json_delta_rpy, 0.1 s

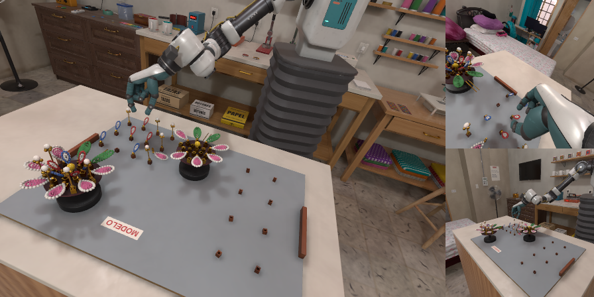R 436 -587 129, 30 -3 -95, 2 -100 4, 13, tips 15 27 125, 15 66 126, 6 44 74, -10 40 66, -21 39 59. Base. Camera 1015 -361 475, -80 5 -60, -7 98 16

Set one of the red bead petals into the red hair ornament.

{"arm": {"position": {"x": -3.3, "y": -6.0, "z": -13.1}, "rotation": {"roll": 0.0, "pitch": -1.5, "yaw": -3.5}, "grip": 0.13}}
